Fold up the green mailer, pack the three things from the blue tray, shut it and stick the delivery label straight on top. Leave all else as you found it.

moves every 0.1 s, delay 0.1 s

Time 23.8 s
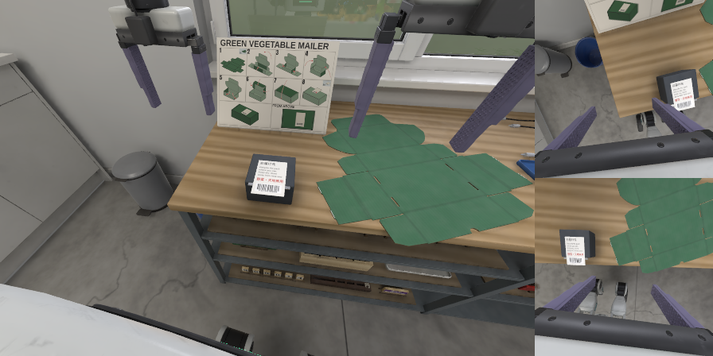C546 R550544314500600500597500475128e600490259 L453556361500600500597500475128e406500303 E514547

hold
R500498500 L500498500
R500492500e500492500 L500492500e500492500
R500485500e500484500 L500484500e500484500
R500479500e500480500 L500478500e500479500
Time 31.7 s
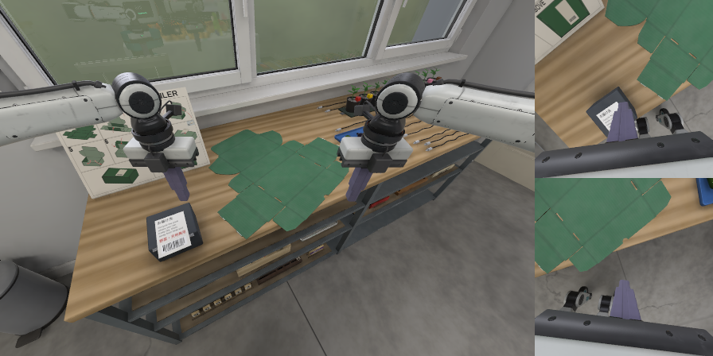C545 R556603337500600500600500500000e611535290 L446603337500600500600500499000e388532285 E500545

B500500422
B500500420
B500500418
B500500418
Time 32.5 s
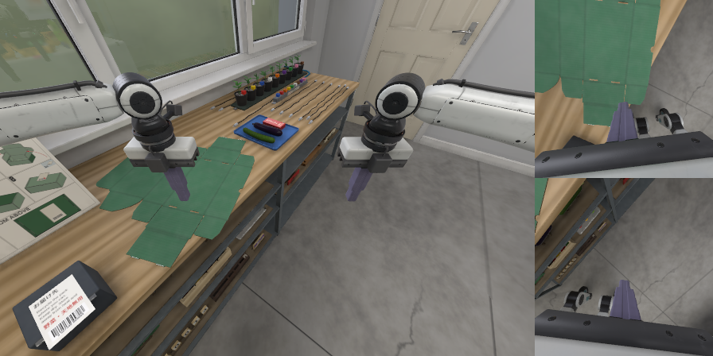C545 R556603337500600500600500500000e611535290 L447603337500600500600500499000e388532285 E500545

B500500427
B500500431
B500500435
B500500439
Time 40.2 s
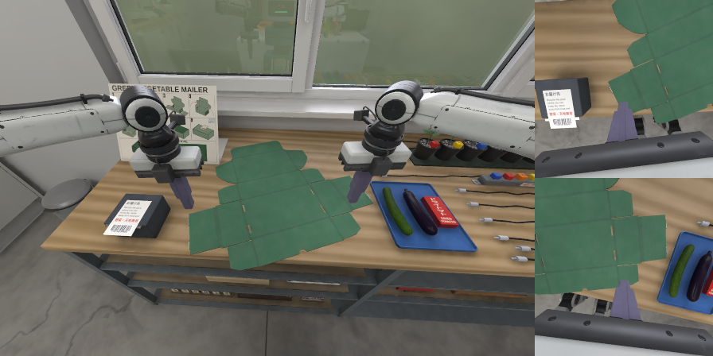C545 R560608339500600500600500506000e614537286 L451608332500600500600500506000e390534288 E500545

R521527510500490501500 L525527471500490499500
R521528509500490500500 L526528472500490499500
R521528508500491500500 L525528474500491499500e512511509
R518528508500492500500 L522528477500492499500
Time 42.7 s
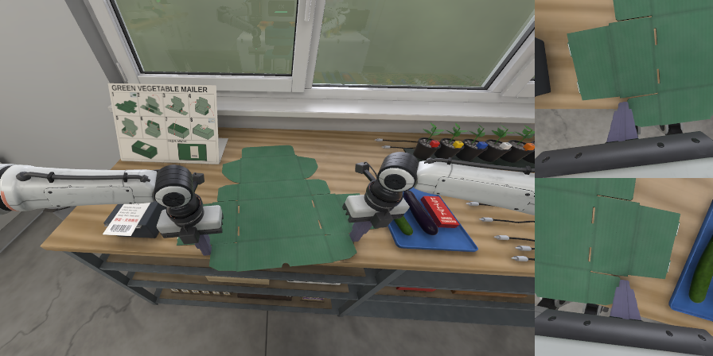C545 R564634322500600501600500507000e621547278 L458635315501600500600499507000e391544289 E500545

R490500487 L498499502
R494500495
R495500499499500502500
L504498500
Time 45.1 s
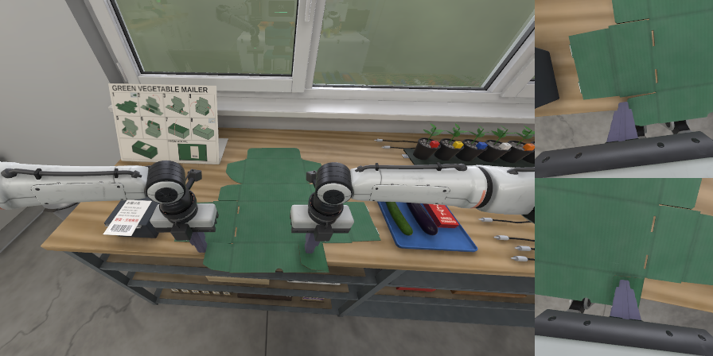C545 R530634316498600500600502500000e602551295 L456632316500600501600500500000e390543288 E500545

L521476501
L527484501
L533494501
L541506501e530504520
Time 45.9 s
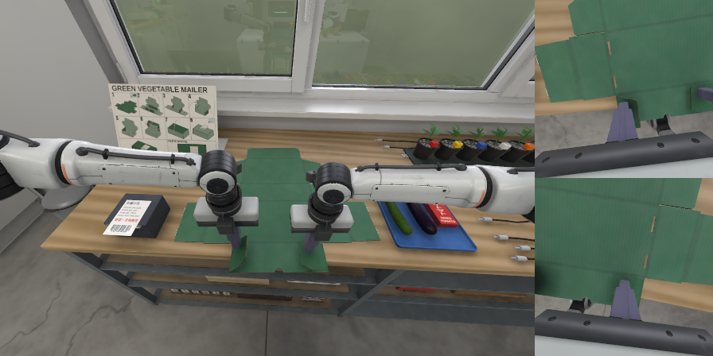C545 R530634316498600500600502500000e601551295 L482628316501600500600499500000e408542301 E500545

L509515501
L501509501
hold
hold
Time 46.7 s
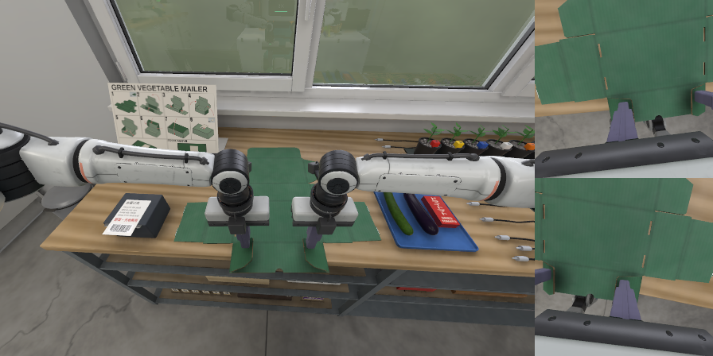C545 R530625316498600500600502500000e602548294 L487624316502600501600498500000e413543302 E500545

R506476520e500485501 L495479520
R512495538e497495502 L488496538
R519507545 L481506545
R524509545 L475509544
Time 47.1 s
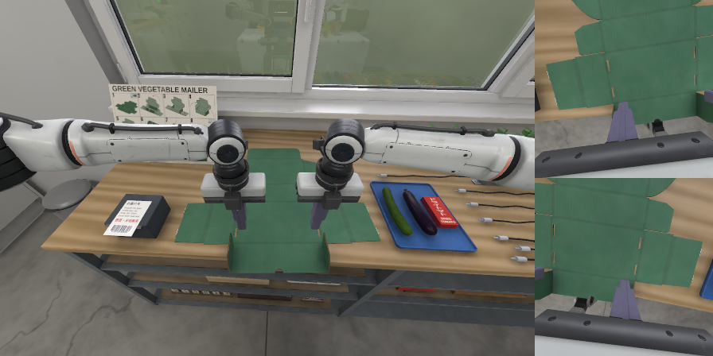C545 R534618327498600500600502500000e603543295 L483618327502600500600498500000e412538302 E500545

R530510544 L469510543
R534512545 L465513544e495504498
R536514545 L463514545
R536514545e492505504 L463513544
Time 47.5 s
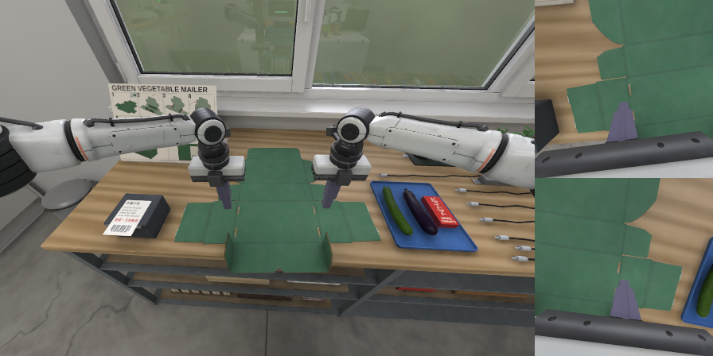C545 R547622347498600499600502500000e602545295 L469622347502600500600498500000e410540301 E500545

R536514544e488503506 L464513542
R533515540 L467515540
R523521528 L478521528
R512525515 L489524514
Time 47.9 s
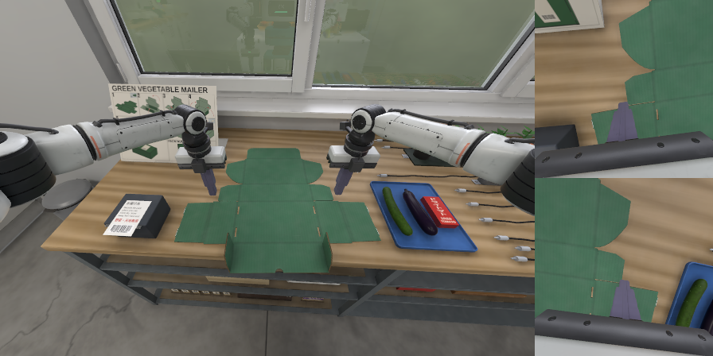C545 R562629364498600499600502500000e597548298 L454629364502600500600498500000e413545302 E500545

R504520506 L497520505
R501512502 L500512502
R500505501 L501505501
hold
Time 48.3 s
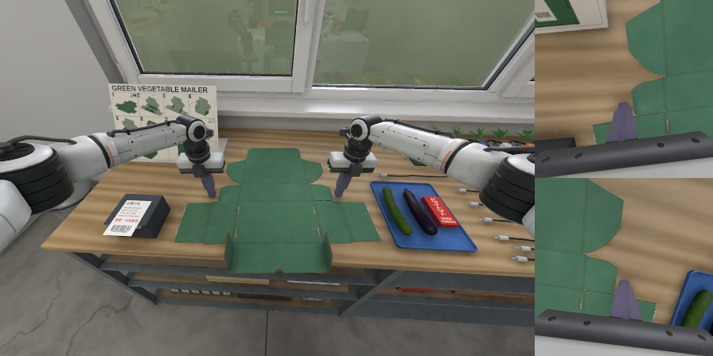C545 R564636367498600500600502500000e593552299 L453636367502600500600498500000e416550303 E500545

hold
L500500499
hold
hold
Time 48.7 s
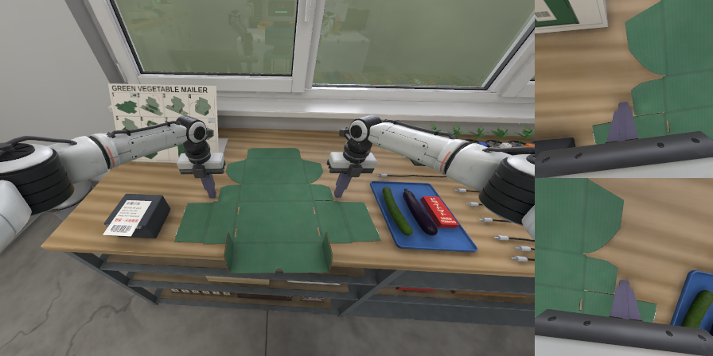C545 R564636367498600500600502500000e593552299 L453636366501600501600499500000e416550302 E500545

R496500500 L505500500
R491500500 L510500500
R491500499 L510501500
R493501499 L507500500
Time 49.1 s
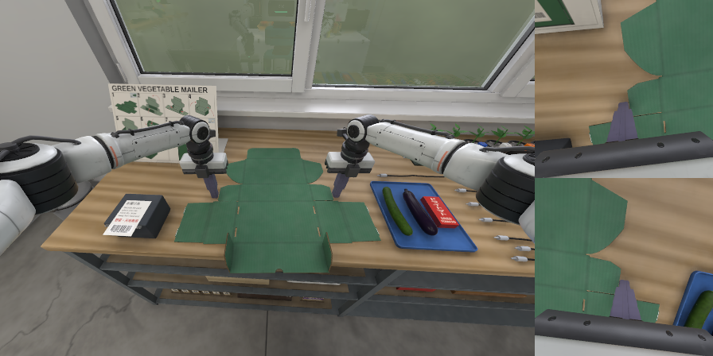C545 R562636367498600500600502500000e592552299 L455636366501600501600499500000e417550303 E500545

L505496500
L506490500
L508482500
L512477500
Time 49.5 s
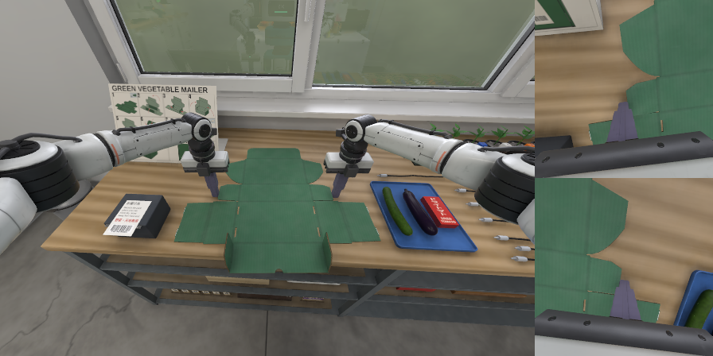C545 R562636367499600500600501500000e592552300 L456634367500600501600500500000e418549303 E500545

L517475500
L522477500e510487505
L527485500499500498500e516490505
L532495500
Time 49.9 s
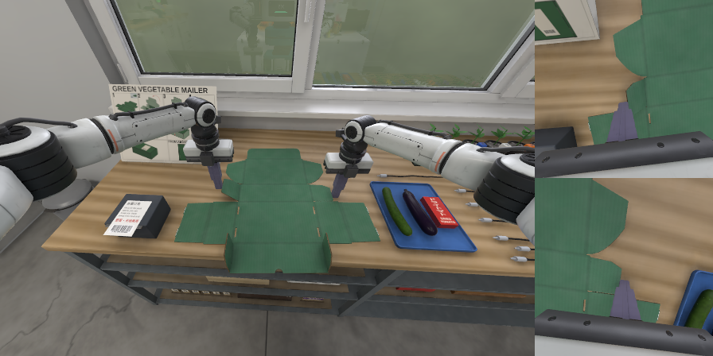C545 R562637367500600500600500500000e591553300 L462624367500600500600500500000e420545304 E500545

L541507500
L547518500
L541520501
R499500501 L535524500
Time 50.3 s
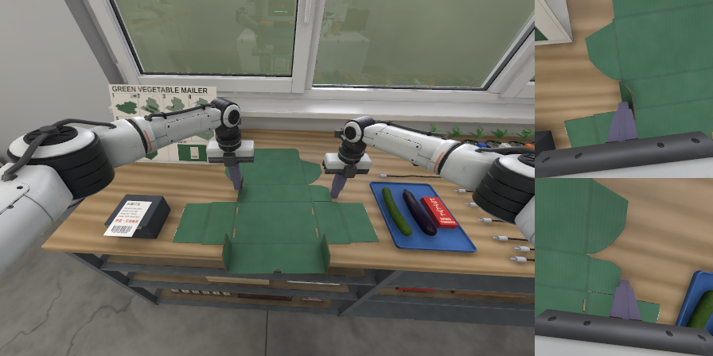C545 R561637367499600500600501500000e591553300 L478627367501600499600499500000e432546306 E500545

L522524500
L509520501
R498500500 L501512501501500500500
R496499500
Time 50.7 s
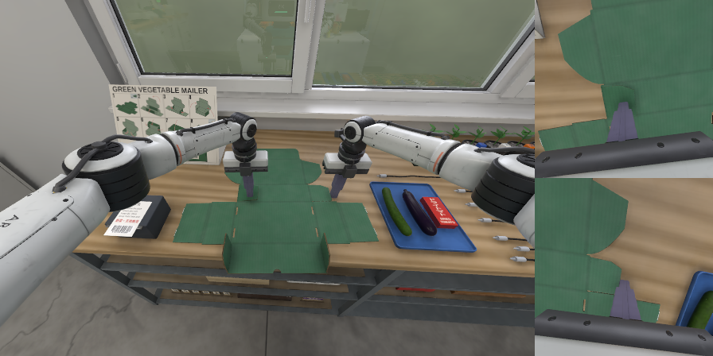C545 R561637367499600500600501500000e591553300 L486635367501600500600499501000e444552306 E500545

R496496500
R495491500 L500507500
R493484500
R489478500
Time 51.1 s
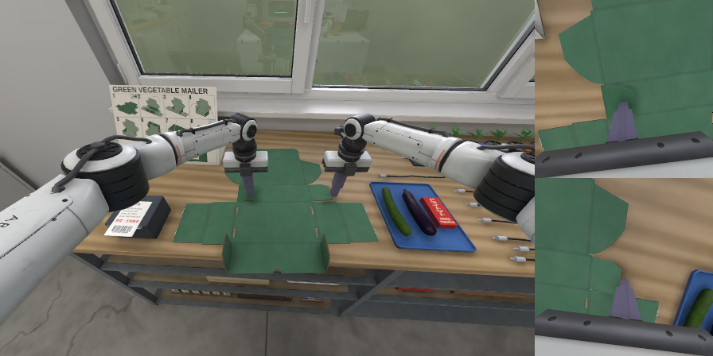C545 R560634367499600500600501500000e591552300 L486635367501600500600499501000e443552306 E500545

R484476500
R480478500
R474486500
R469496500
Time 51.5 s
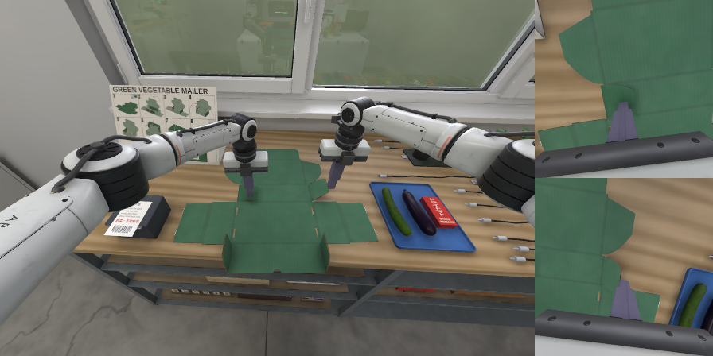C545 R554624367499600500600501500000e590548301 L486635367501600500600499501000e443552307 E500545

R461507500e478501508
R459512500e473503508 Le500501501
R460518500e470509507
R466524500e471512505
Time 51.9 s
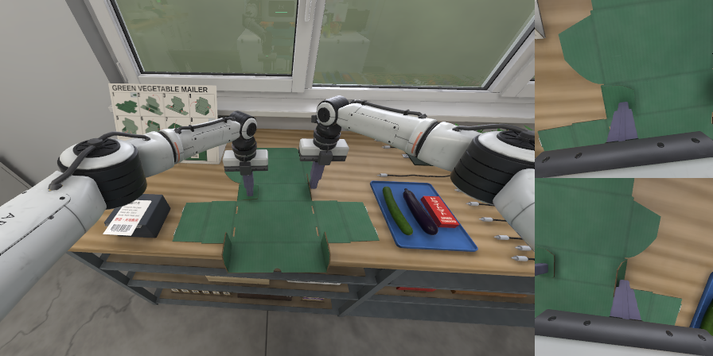C545 R538625367498600500600502500000e581547304 L486634367502600500600498501000e443551307 E500545

R480524501
R491517501
R498509501
hold
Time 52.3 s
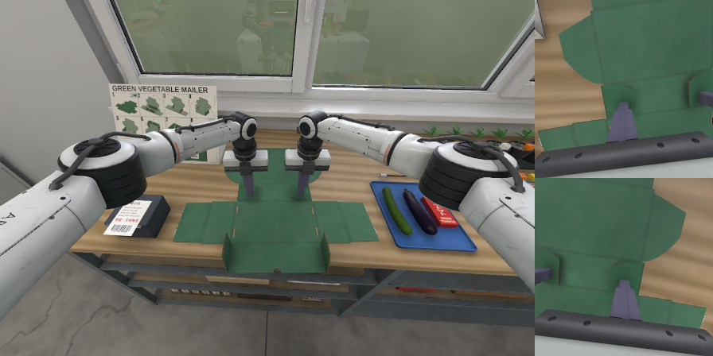C545 R530634367498600500600502500000e572552306 L486634367502600500600498501000e443551307 E500545

hold
hold
hold
R501502501
R501502502
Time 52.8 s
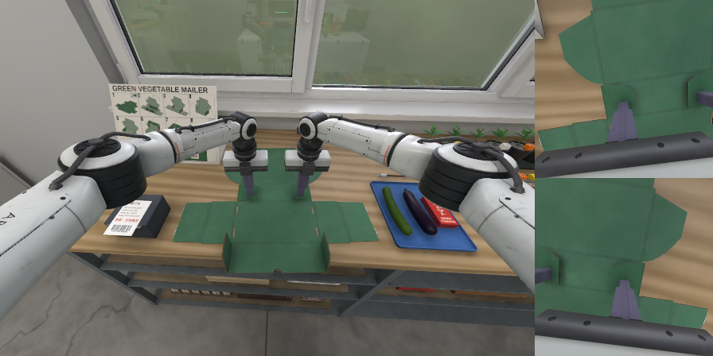C545 R530634367498600500600502500000e572552306 L486634367502600500600498501000e443551307 E500545

hold
hold
hold
R500484501 L501488501
R499466501 L502469501
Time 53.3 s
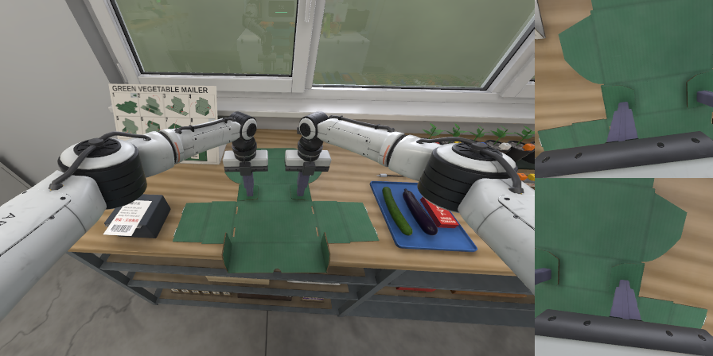C545 R530634367498600500600502500000e572552306 L486634367502600500600498501000e443551307 E500545

R498458500 L502455500
R496462496500498500540 L502458499501502499540
R496479484503489498540e518484498 L502479499502513498540
R495496469506479496540 L503500497504525496540e482497500
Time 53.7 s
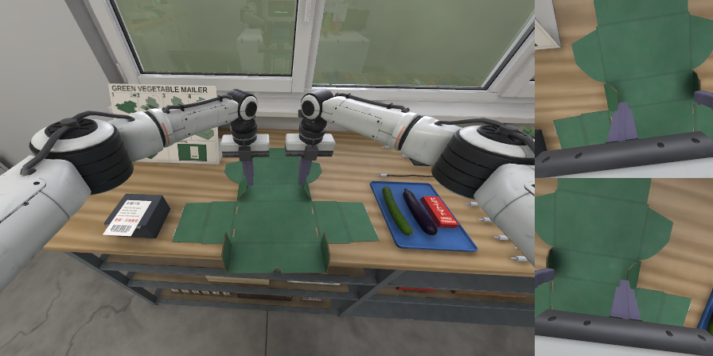C545 R529618367498600501600502501000e575545306 L487618367502600501600498499000e440543307 E500545

R494505460507474495540 L503510495505531495540
R493505457507472495540 L503512494506534494540
R492506456507471494539 L504513494506535494540
R491505456507471494500 L504512494507535494540
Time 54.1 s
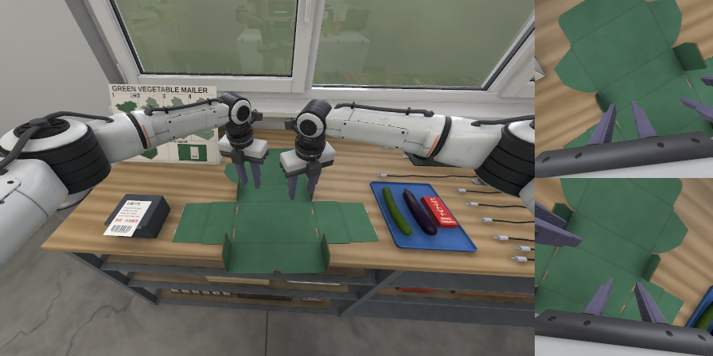C545 R527618351503599512593493537061e587541302 L489621365511599506590493456044e430544306 E500545

R492505455507471494500 L505512494507535494530e483509496
R491505455508471495500 L504512494506535494500e487509496
R490506456508471495500 L504512493506535494500
R488506458507471493500 L504512493507535494500
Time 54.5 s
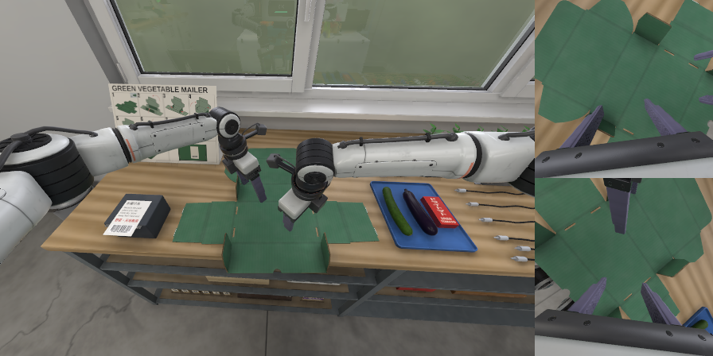C545 R523620331504596527567478571080e593541300 L491626362523597506554493416094e423549305 E500545

R484510461508472491500e481500508 L503513493506532495500e495510497
R479514465509473490500e466503512 L503514494505528496500e500512498
R475517467510474489500e454508514 L502517496504518497500e501514498
R473518469510475489500e447511512 L501519498502508498500
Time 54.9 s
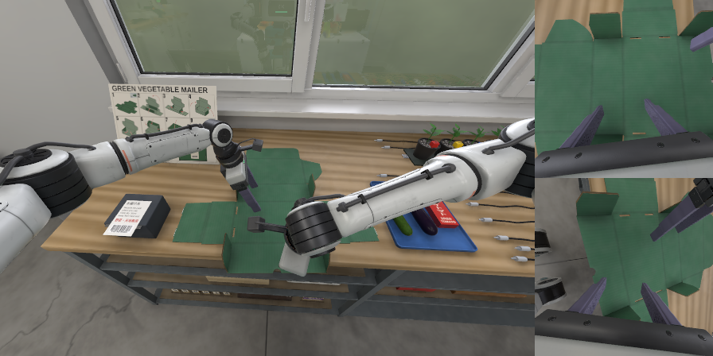C545 R516624314501591540527461588080e585541303 L492631359533595501508499400094e421554303 E500545

R480512479507483492500 L500513500
R491505492503493497500
L500509500500500501500
hold
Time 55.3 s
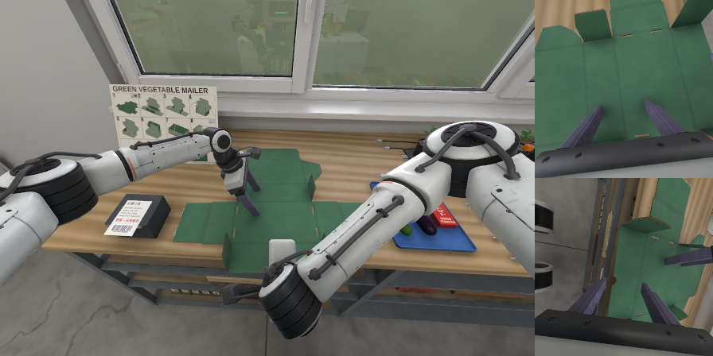C545 R508630305500586551500449586080e568545307 L493635359535594500500500400094e421557303 E500545

R501501501
R500513510500500500500
R500528523502500500500
R500518523503500500500
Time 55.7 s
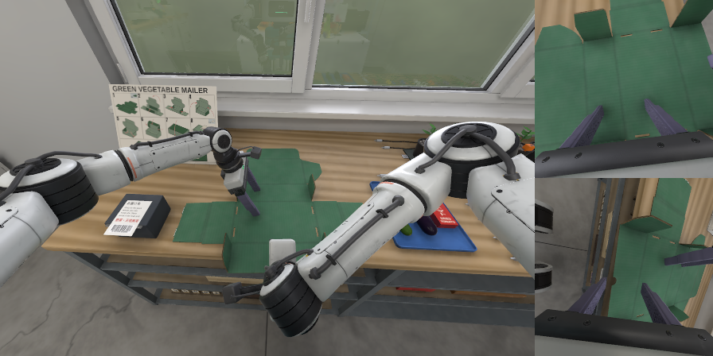C545 R508632307500586551500449586080e569546307 L492635359535594500500500400094e421557303 E500545

R500492513
R499476507499500500500
R500472508497500500490
R500475511494500500500
